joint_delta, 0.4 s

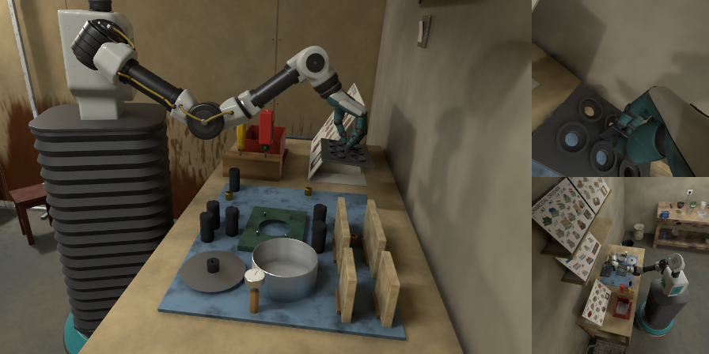R joints 54 16 74 5 -89 8, 648 -379 209, 1 0 -100, 96 -27 1, 0, tips 15 41 123, 21 55 126, 3 55 125, -13 49 122, -28 51 109. Torso joints 349. Base. Camera 249 -1258 505, 19 90 -40, 98 -19 3

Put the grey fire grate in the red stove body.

R610438498430404502500t506537478i498475487m502486492r500500500l500500500 B500500500
